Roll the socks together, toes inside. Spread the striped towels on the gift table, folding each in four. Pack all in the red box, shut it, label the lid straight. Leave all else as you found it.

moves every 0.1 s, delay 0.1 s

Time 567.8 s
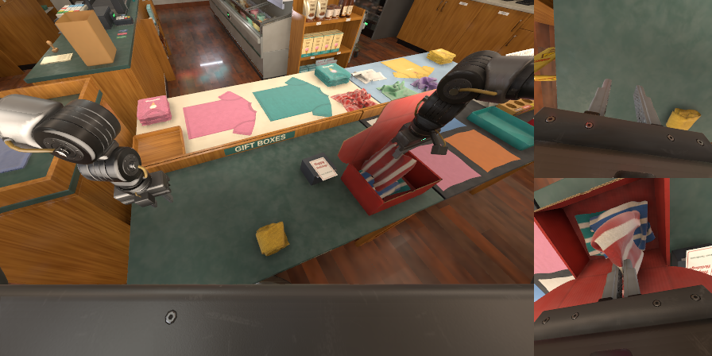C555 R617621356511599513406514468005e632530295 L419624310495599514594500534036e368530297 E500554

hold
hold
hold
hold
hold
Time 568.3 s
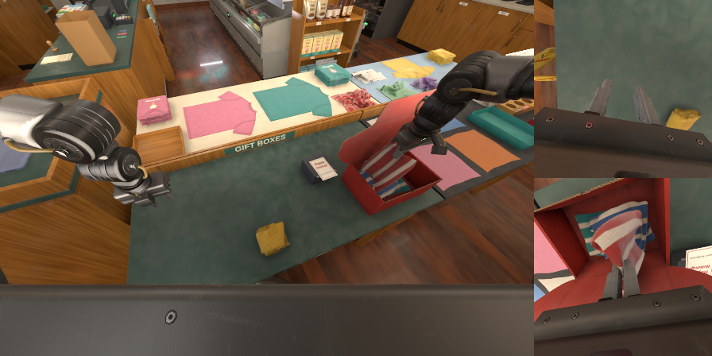C555 R617621356511599513406514468005e632530295 L419624310495599514594500534036e368530297 E500554

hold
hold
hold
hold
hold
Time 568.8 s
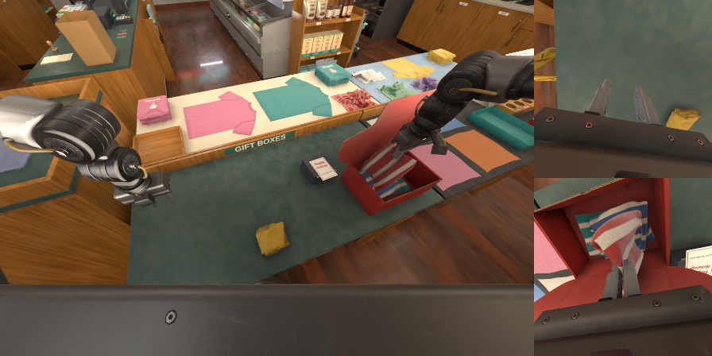C555 R617621356511599513406514468005e632530295 L419624310495599514594500534036e368530297 E500554

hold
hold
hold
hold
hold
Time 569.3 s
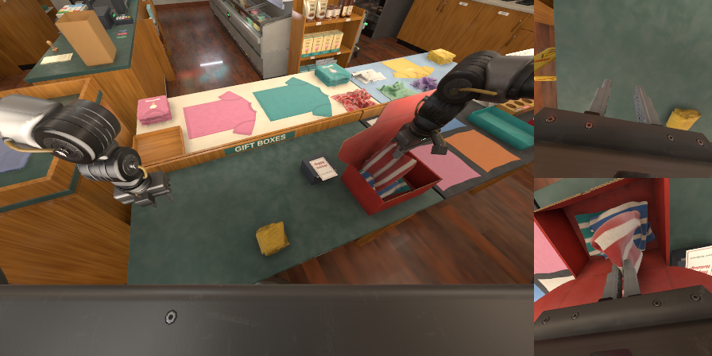C555 R617621356511599513406514468005e632530295 L419624310495599514594500534036e368530297 E500554

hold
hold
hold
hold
R500507498
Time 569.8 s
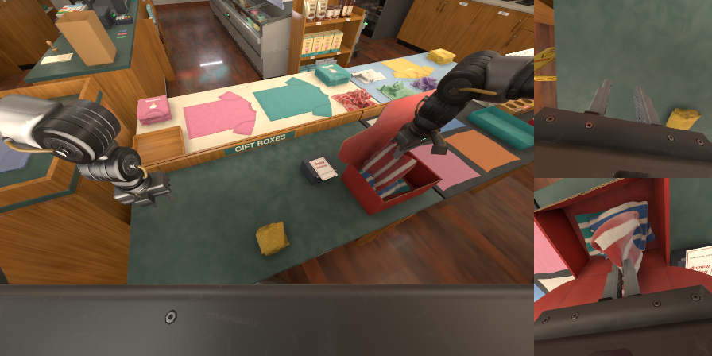C555 R617621356511599513406514468005e632530295 L419624310495599514594500534036e368530297 E500554

R500516497e504514500
R503525497
R507529500
R514528504501500499500e504521500
R521527506e505524499
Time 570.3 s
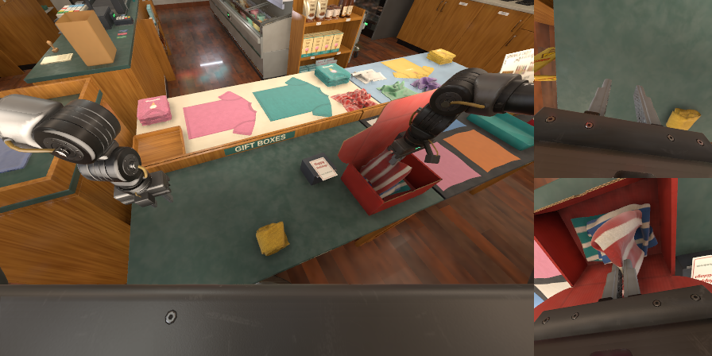C555 R618631355511599512406514468005e633536296 L419624310495599514594500534036e368530297 E500554

R525525508
R527525508
R526525509
R525525509
R524525509
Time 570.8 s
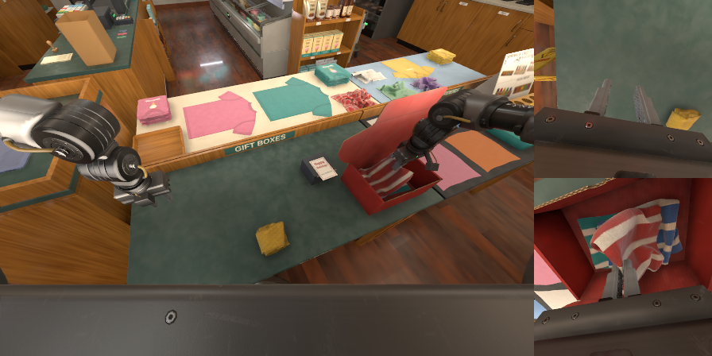C555 R629643359511599513407515468005e633546297 L419624310495599514594500534036e368530297 E500554

R524525508
R523525507
R522524507500500500500
R518520506500500501500
R512515505
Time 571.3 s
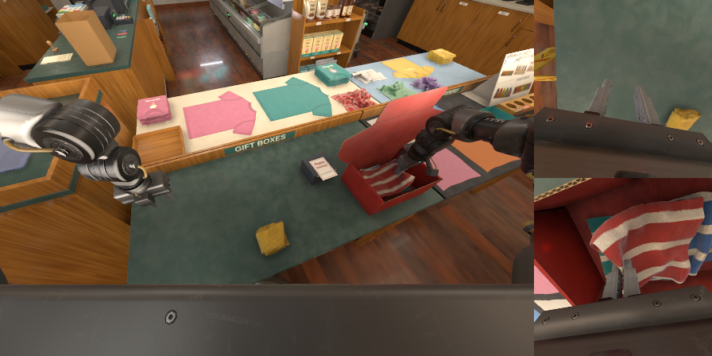C555 R642656363511599513407515468005e630556300 L419624310495599514594500534036e368530297 E500554

R506507502
hold
R500499500
hold
hold
R500500500
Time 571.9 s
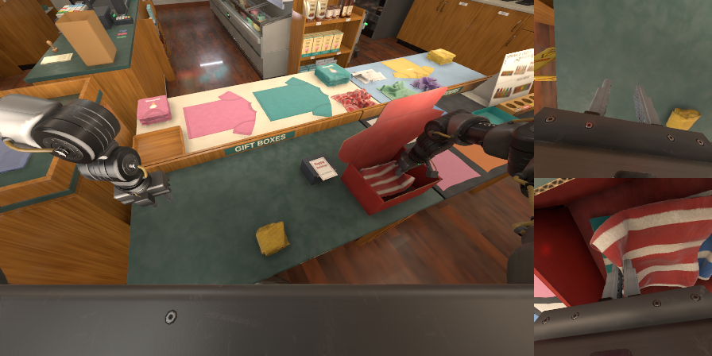C555 R645659364510599513406514468005e628559302 L419624310495599514594500534036e368530297 E500554

R501501500499500501500
R502503500499500503500
R502506501499500504500
R503507501499500504500
R503505501499500504500
hold
